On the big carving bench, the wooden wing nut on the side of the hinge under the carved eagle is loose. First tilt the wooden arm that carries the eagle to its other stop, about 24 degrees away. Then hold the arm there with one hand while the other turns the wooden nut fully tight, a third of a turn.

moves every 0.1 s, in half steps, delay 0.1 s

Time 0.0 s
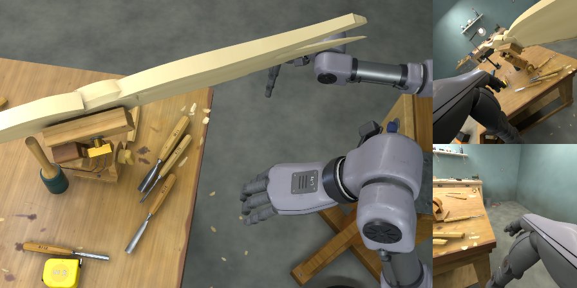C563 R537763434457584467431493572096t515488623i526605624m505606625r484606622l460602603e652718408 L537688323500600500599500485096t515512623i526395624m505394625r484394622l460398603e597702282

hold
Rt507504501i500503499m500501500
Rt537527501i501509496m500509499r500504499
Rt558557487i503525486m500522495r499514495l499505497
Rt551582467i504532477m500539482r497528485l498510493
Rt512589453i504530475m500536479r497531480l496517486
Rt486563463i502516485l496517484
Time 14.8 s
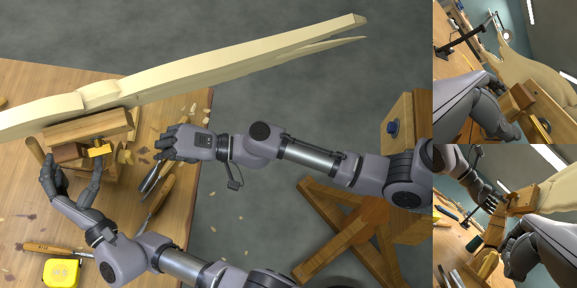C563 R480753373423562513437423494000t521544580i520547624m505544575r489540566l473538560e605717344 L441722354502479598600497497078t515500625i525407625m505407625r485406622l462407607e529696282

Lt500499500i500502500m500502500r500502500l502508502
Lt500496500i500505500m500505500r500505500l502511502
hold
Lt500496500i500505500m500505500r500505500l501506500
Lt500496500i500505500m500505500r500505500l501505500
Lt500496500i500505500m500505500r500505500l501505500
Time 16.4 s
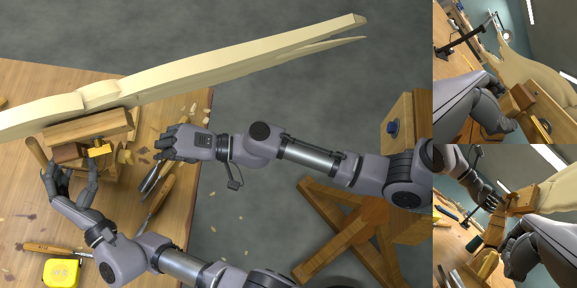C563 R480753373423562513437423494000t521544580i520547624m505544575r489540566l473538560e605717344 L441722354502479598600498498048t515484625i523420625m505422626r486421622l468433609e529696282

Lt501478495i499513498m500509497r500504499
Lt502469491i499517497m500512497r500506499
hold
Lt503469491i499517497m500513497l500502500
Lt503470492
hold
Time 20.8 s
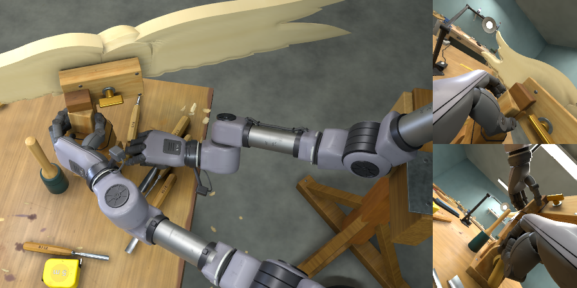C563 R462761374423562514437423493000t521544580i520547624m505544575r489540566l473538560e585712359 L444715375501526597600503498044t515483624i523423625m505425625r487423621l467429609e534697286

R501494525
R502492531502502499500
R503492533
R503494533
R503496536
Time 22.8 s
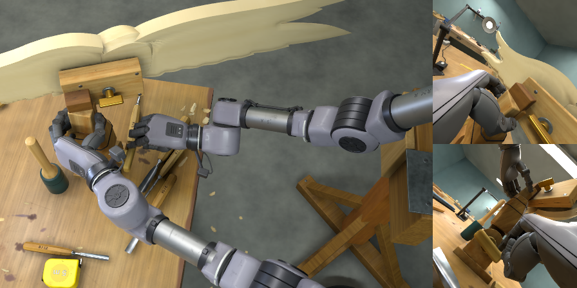C563 R463765386422561514438422494000t521544580i521550626m505544575r489540566l473538560e580707370 L444715375501526597600503498044t515483624i523423625m505425625r487423621l467429609e534697286

R505524501
R504522500
R508524498i499493497
hold
hold
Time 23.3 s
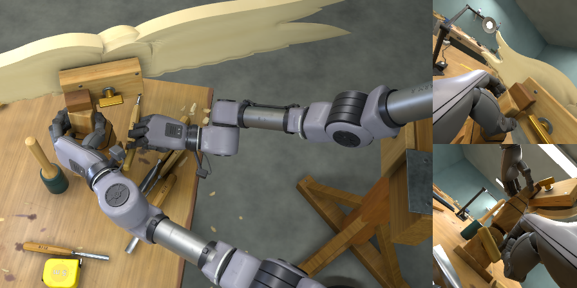C563 R462766387422561514438422494000t521544580i520548625m505544575r489540566l473538560e578706371 L443715376501526597600503498044t515483624i523423625m505425625r487423621l467430609e534697286

hold
R509508504
R512492509 L505498516t502475494i499512498m500507498
R514482512 L503498510504504500500t500491499i500504500m500502500r500501500
R518476510i500494498 L503500505506504499500t500501500i500499500m500499500r500499500
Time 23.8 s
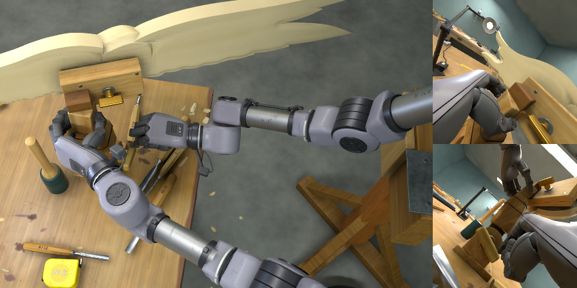C563 R464764388423562514436423494000t521543580i520543623m505544575r489540566l473538560e584710369 L443715376501526597600504498045t515484624i523423625m505425625r487423621l467430609e534697287

R525472506i500503501 L503500501508502498500l500499500
R539474502500500500500 L503500498508502498500i500499500m500499500r500499500l500498500
R553474499 L502502499t500500499i500499500m500499500r500498500l500498500
R560474494i500502501 L502502499504502500500t500502500i500498500m500498500r500497500l499496500
R563474492 L502502496t500507500i501493500m500493500r499493500l499493500
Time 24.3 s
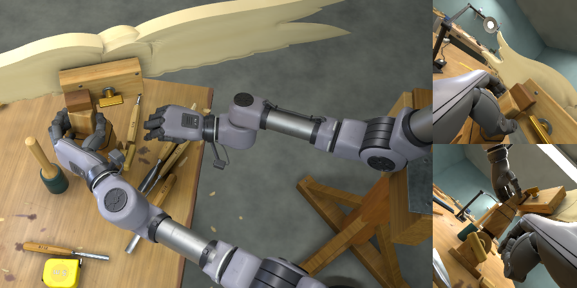C563 R476757388423562514436423493000t521544580i520546624m505544575r489540566l473538560e600716360 L444715375502521598600503497050t515486624i523420625m505422625r486421621l467428609e535697287

R561472493i500501500 L500502493504500500500t500509500i501491500m500489499r499491500l496482499
R556472492 L496504481509500499500t500510500i501489500m500488500r499489501l497486500
R549474492 L494508471515500498500t500509500i501489500m500489500r499489501l498489499
R540478492 L495514456524500497500t500510500i501491500m500490500r499489500l499494498
R532482495 L492520444530500496500t500510500i501491500m500490500r499489500l498491496
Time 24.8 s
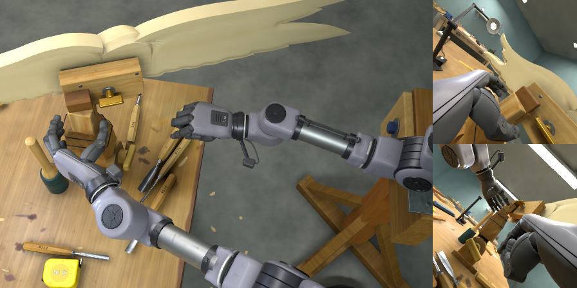C563 R491749386423562514436423493000t521544580i520545624m505544575r489540566l473538560e616719352 L443716368503508600600502497079t515500624i525405625m505406625r485405622l463409608e535699284

R523488496 L491526431534498494500t501511499i501490499m500489500r499489500l498493497
R515490498 L491528424534498494500t501509499m500491500
R511494498 L494528431527500495500m500494500l499493497
L494522448518500499500l499495497
R500500500 L495512473509500499500
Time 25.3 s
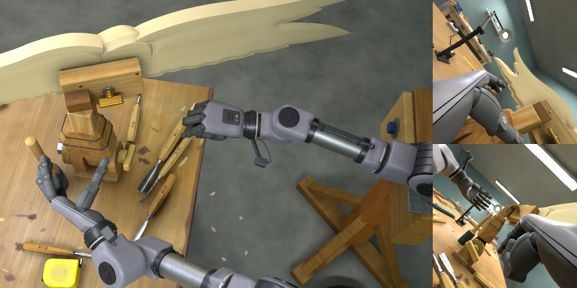C563 R495747385423562514436423493000t521544580i520545624m505544575r489540566l473538560e620719350 L441722351502482598600498497096t515512623i526395624m505394625r484394622l461401605e532700278

hold
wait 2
R500500500
hold
Rt500502505i501510504m500500504
Rt498492529i502524506m500502520r500498512l500498505
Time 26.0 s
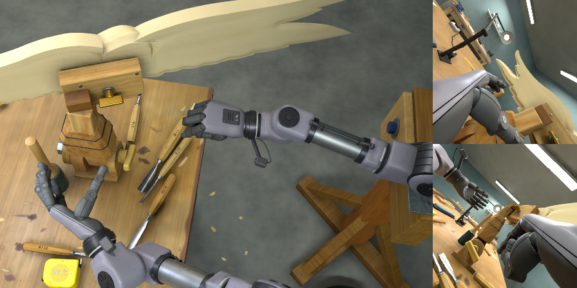C563 R495747385423562514437423493000t521544580i520545624m505544575r489540566l473538560e620719350 L441722349502481598600498497096t515512623i526395624m505394625r484394622l461401605e531699278

Rt495468543i504543504m500523541r500511538l500501526
Rt495450536i505549498m500555544r497547554l496525546
Rt496452516m500553529r495564541l489555541
Rt499473502i502520496m500536510r496548518l488559519
Rt500489498i501506498m500515500r498523501
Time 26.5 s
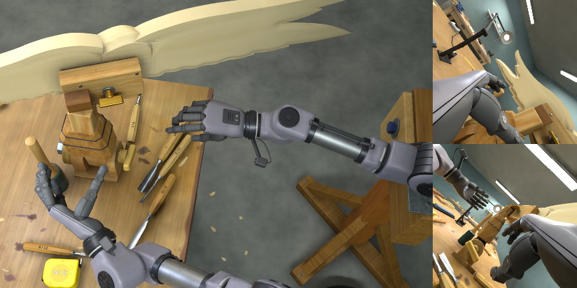C563 R495747385423562514436423493087t515496625i525600626m505594625r486589623l466573611e620719350 L441722349502481598600498497096t515512623i526395624m505394625r484394622l461401605e531699278

Rt500495499i500503500m500509500r499511498l496517494
Ri500501500l498508496
Ri500501500
Ri500501500r500502500
hold
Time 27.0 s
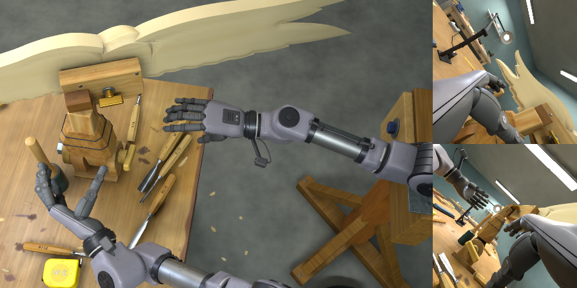C563 R495747385423562514437423493096t515488623i526605624m505606626r484605621l460602603e620719350 L441722350502481598600498497096t515512623i526395624m505394625r484394622l461401605e531699278

hold
hold
hold
hold
hold
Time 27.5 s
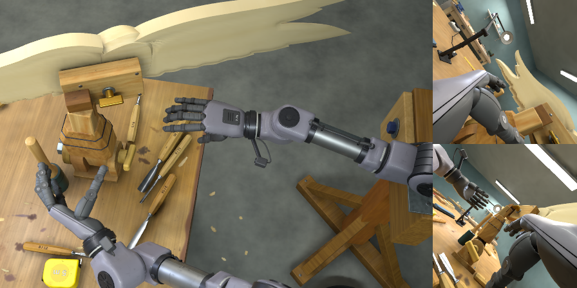C563 R495747385423562514436423493096t515488623i526606624m505606626r484606622l460602603e620719350 L441722350502481598600498497096t515512623i526395624m505394625r484394622l461401605e531699278

hold
hold
hold
hold
hold
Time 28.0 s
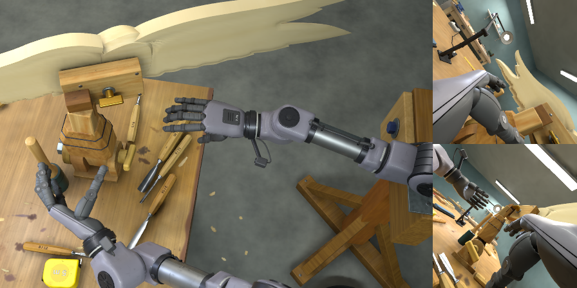C563 R495747385423562514436423493096t515488623i526606624m505606626r484606622l460602603e620719350 L441722349502481598600498497096t515512623i526395624m505394625r484394622l461401605e531699278

done
